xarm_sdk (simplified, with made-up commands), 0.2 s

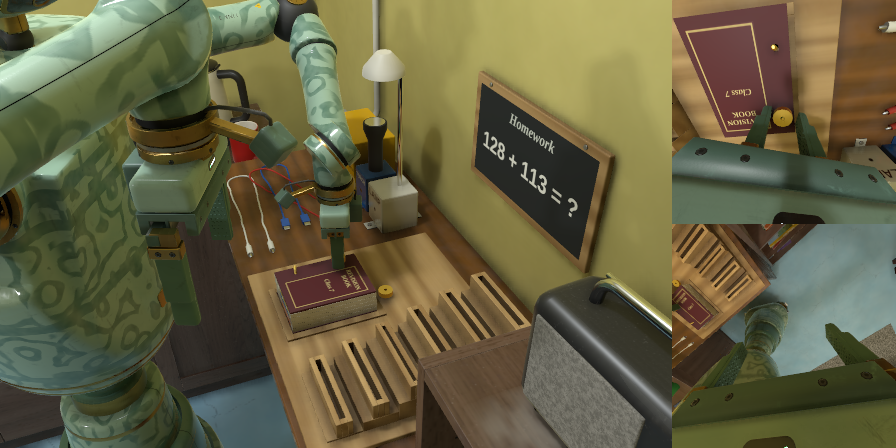R 322 -257 397, 0 0 -100, 0 -100 0, 110. L 390 185 75, 0 0 -100, -8 100 0, 35. Base. Camera 496 -683 738, -10 82 -56, 99 9 -5
right.set_servo_cartesian([322.0, -256.6, 397.4, 180.0, 0.1, 0.0])
right.set_gripper_position(850)
left.set_servo_cartesian([390.0, 185.3, 75.4, -179.9, 0.0, -175.7])
left.set_gripper_position(269)
base.move(0.0, 0.0, 0.0)

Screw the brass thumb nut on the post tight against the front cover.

right.set_servo_cartesian([322.1, -256.8, 397.3, 180.0, 0.0, 0.0])
left.set_servo_cartesian([390.4, 185.2, 75.0, -179.9, -0.1, -175.7])
